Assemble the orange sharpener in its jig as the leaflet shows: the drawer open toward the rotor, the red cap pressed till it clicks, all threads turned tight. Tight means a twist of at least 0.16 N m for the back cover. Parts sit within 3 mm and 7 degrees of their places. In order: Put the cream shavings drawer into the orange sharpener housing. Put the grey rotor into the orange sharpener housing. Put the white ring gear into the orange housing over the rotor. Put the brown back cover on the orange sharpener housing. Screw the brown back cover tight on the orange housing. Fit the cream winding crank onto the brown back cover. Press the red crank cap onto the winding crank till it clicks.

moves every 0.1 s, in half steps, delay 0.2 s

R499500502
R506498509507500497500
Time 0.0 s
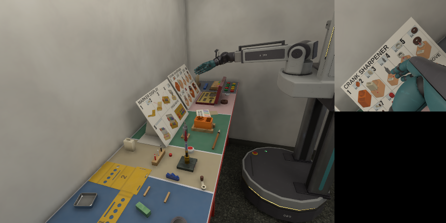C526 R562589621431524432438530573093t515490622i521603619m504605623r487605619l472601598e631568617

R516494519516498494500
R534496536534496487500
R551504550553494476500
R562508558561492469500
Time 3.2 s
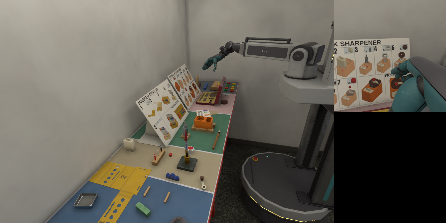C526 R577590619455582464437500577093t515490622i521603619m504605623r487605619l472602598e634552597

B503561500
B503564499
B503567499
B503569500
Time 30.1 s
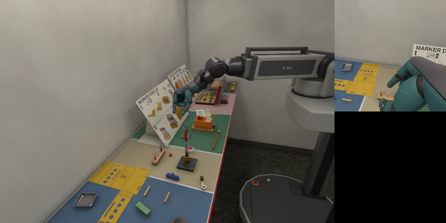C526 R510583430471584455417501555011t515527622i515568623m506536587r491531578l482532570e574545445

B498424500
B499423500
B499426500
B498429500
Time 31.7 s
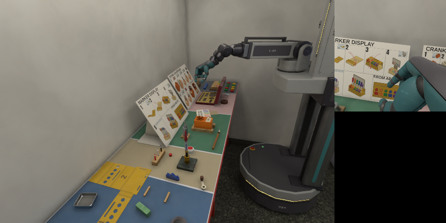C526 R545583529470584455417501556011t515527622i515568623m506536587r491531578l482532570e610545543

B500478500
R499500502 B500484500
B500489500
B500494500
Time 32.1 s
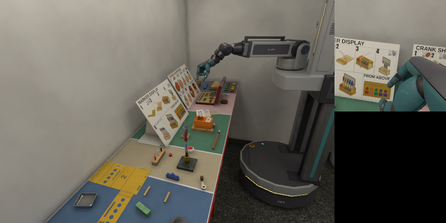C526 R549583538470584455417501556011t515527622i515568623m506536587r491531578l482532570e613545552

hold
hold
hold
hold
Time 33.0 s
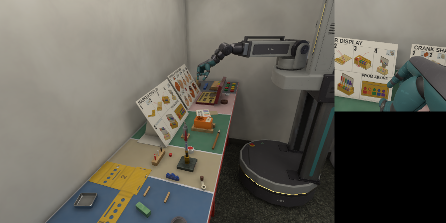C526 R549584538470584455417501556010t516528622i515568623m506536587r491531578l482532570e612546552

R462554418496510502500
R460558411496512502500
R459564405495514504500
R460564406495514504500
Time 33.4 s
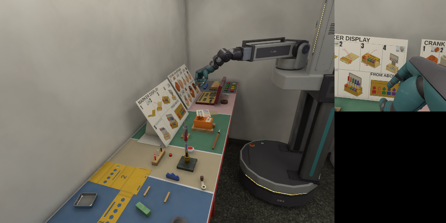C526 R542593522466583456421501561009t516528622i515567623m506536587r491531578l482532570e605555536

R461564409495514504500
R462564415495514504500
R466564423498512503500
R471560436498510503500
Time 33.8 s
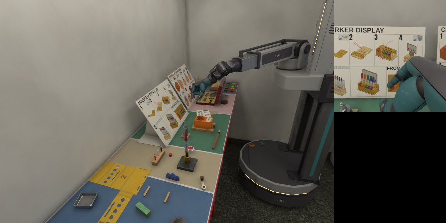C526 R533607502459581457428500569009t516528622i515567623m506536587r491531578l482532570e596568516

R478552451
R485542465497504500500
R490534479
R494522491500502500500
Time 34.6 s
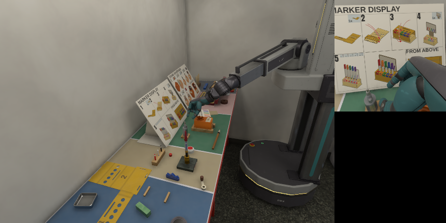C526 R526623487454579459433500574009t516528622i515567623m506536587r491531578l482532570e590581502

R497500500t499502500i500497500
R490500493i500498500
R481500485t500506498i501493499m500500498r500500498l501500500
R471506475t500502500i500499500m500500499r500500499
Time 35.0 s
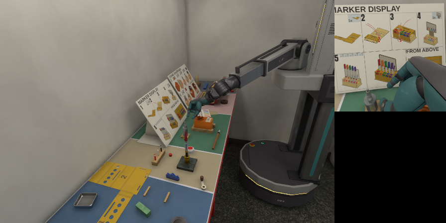C526 R525623487455579459433500574007t515529622i515565623m506536587r491531578l482532570e590581501

R465512470499500502500t500502500i500498500
R470518474t501508498i501493498m500499499r500499498l500500499
R477522481t500499500i500499500m500500501r499500500l500500501
R486518488t500499500i500502500r500500501
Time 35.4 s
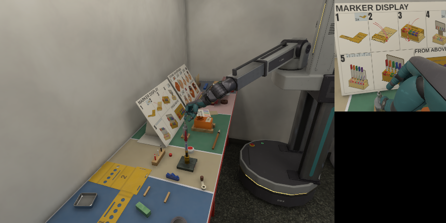C526 R519626481454579459433500574000t515534621i516561622m506536586r491531578l482532570e583583496

R492512494t499497501r500500501
R496504499
Rr500500499
hold
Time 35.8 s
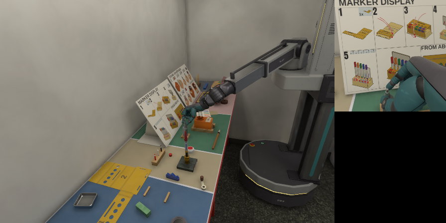C526 R516629479454579459433500574002t515533622i516563622m506536587r491531579l482532570e581586494

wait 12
Ri499502500
Rt500504500i499504501
Rt500505500
Ri500501500
Rt500504500i500497499
Rt500504500i500497500
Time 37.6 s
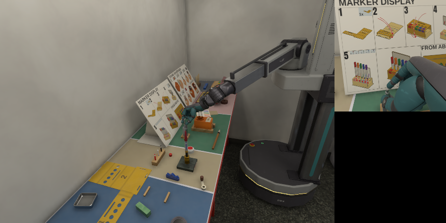C526 R516629479454579459433500574000t515536622i515566623m506536587r491531578l482532570e581586494

Ri500501500
Rt500504500i500501500
Rt500504500i500498500
Rt500505500i500498500
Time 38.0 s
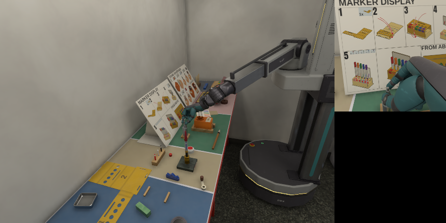C526 R516629479454579459433500574000t515539622i515565623m506537587r491531578l482532570e581586494

Ri500499500
Ri501498500
Ri501496499
Ri501495499
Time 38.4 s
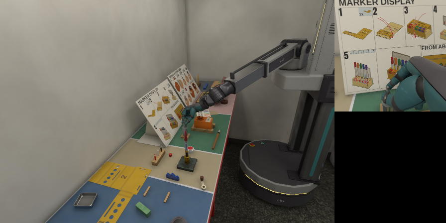C526 R517629479454579459433500574000t515540623i516563622m506537588r491531578l482532570e581586494

Rt499503498i499501500
Rt500511495i500496499m500498498r500500498l501500499
Rt502517492i502488497m500498496r500499496l501499497
Rt502520491i503483495m500498496r500499496l502499496
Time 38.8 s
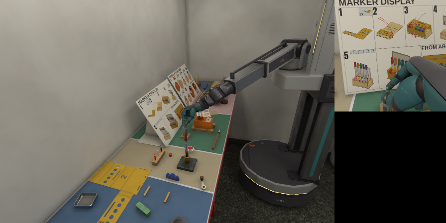C526 R516629479454579459433500574000t515540623i516561622m506537587r491531578l482532570e581586494

Rm500498496r500499496l502499496
Rm500498496r500499496l502500496
Rm500498496r500499496l501499496
Rm500498496r500499496l501499496
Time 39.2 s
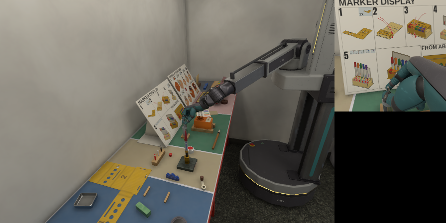C526 R517629479454579459433500574000t516542622i517560622m506537585r491530574l483531565e581586494

Rm500498496r500499496l501499496
Rm501498496r500499496
R499488502m501498496r500499496
R499472502m501498496r500499496l500501499
R511450512500502500500
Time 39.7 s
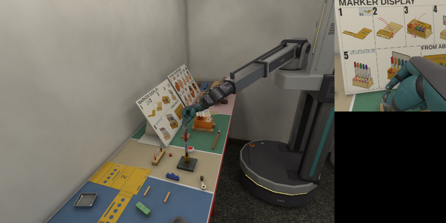C526 R516629479454579459433500574000t516542622i517560622m506536583r492529569l484530559e581585494

R529430528500506500500
R550422547500512500500i502484495m500499496r500500497l500501499
R570432564501516498500
R578452569501516498500
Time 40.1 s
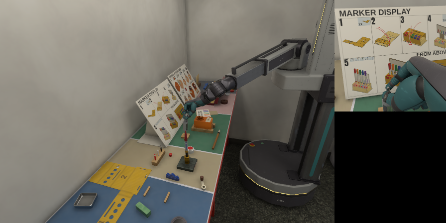C526 R521617483453579460435500576000t516542622i517560622m507536582r492528567l483531558e587574497

R574470569501514498500t502518492m500499496r500501498
R564486562500512500500
R552500548500510500500m500499496r500501498
R535510534501508498500t502517492m500499496
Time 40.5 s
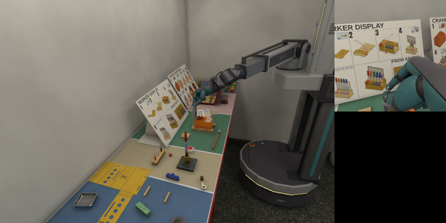C526 R536608496449579466444500583000t515542622i516560622m506536579r492528565l483531556e603567507

R520516521
R508514510m501499496
hold
hold
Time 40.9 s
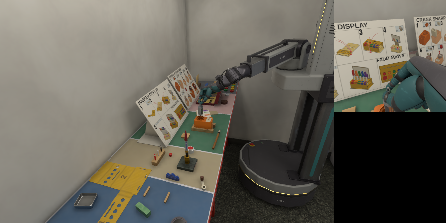C526 R543610502448579468448500585000t515543622i516560622m506535575r492529564l483531556e608569509

Rm500499497
R498492503
R498482503
R499470502t504516493m500499498
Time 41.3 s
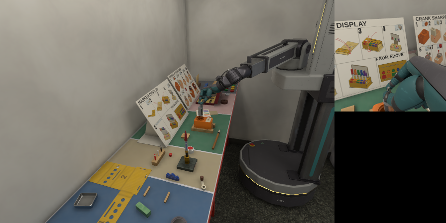C526 R543610502448579468448500585000t514543622i516560622m507534572r492529564l483531556e607569509

R499458502
R498450503
R496446502
R494446501497498500500
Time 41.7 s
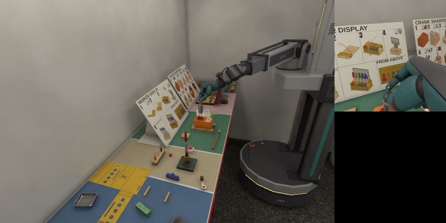C526 R543603502448580468448500585000t515543622i516560622m507533571r492529564l483531556e607562510

R496446499
R493446500
R491450496
R486472492
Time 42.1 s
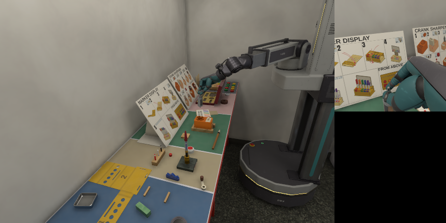C526 R543591502448579467447501585000t515543622i516560622m507533571r492529564l483531556e607553510

R485498490
R490526493497500500500
R497544498
R503554502
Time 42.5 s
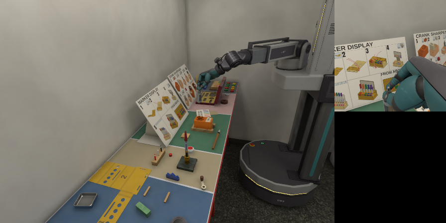C526 R540588500448579467447501585000t515543622i516560622m507533571r492529564l483531556e604551508

R505554503500498500500
R505552503
R505552503
R505548503498500499500
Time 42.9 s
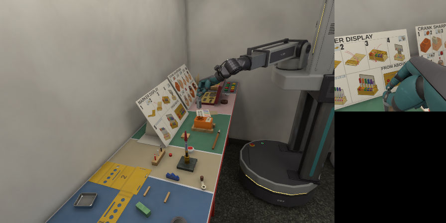C526 R541599499448579466446501584000t515543622i516560622m507533571r492529564l483531556e605561508

R504544505
R502534504
R500528503
R499518502
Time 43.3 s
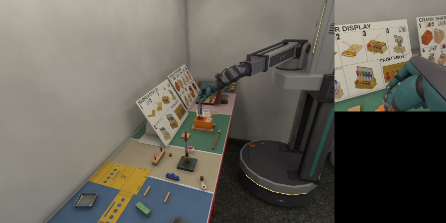C526 R542609500449579465446502584000t515543622i516560622m507533571r492529564l483531556e606569509

R499512502
R498506503
hold
hold
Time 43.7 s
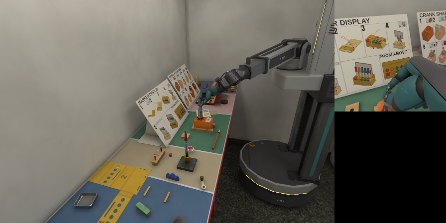C526 R542613499449579465446502584000t515543622i516560622m507533571r492529564l483531556e606571508

Rt504515494i503483495m500499499
R500500503
R500504503
R499506502t503518492
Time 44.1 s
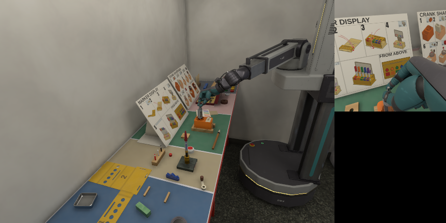C526 R542613500449579465446502584000t515542622i517559622m507533571r492529564l483531556e606571509

R499510502502500501500t502514495i500493498
R499510502t502510496i499498499
R500510503
R498514503t502511496i500495499
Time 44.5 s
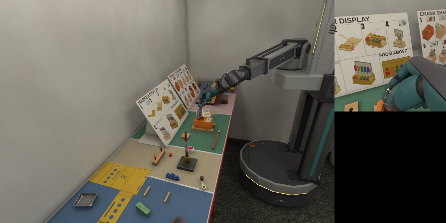C526 R542614500448579466446501584000t515541623i517557621m507533571r492529564l483531556e606573508

R498500503t501512495i501491498
Rt499508497i501495499
R500494503t499509497i501493498
hold
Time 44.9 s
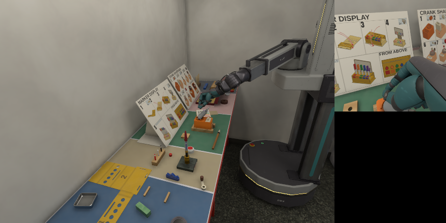C526 R542615500448579466446501584000t517545621i517556621m507533571r492529564l483531556e606573508

Ri501493498
hold
Rt500510496i501492498
Rt500509496i501493498m500499498r500500498l501500500
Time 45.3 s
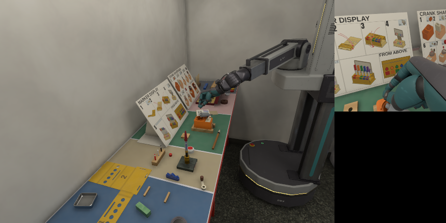C526 R542615500448579466446501584000t516545622i517556621m507533571r492529564l483531556e606573508

Rt499503499i500498500m500499500r500500499l501500501
Ri500499500m500499503r499501501l501500504
Rm500500504r499501503l500500506
Rm500500505r499501503
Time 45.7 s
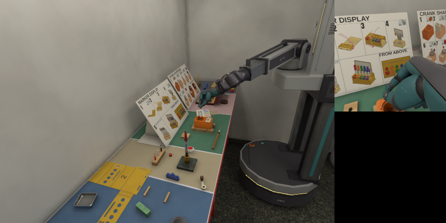C526 R542615500448579466446501584000t516545622i517556621m507533571r492529564l483531556e606573508

Rm500500505r500500502l500500504
Rr500500501l501500503
B500498500
Rm500500504 B501489500
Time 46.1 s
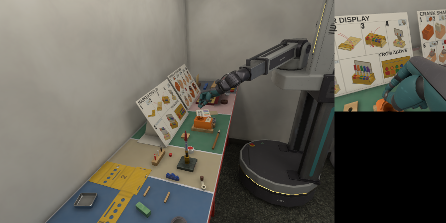C526 R542615500448579466446501584000t516544622i517557621m506533574r492530569l483531561e606573508

Rl500500502 B503474500
Rr500500499 B504461500
B505456499
B504461499
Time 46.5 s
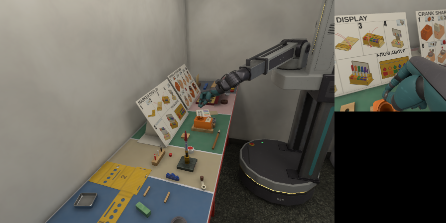C526 R544615506448579466446501584000t516544622i517557621m506533574r492530570l483531562e609573518

B503474500
hold
hold
hold
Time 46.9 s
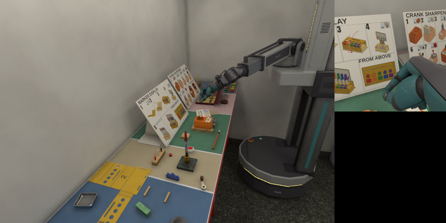C526 R547614521448578466446501584000t516544622i517557621m506533574r492530570l483531563e611573529

hold
hold
R507504507500498500500t499503499m500501503r499500500
R518512510500494500500t499497499i500502500m500502505r500500503l500500502
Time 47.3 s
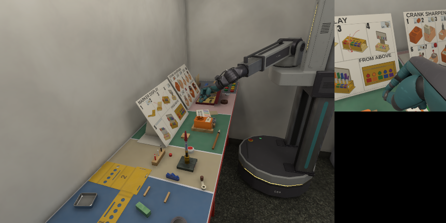C526 R547615520448579466446501584000t516544622i517557621m506533574r492530570l483531563e611573529

R535530520501478498500t499489500i499506501m500502510r500501503l500501504
R549550527503458495500t499487500i499507501m500501507r500502505l500501505
R558564533506444495500m500501504r500501503l500502504
R556566532506438495500m500501503r499501503l500501502
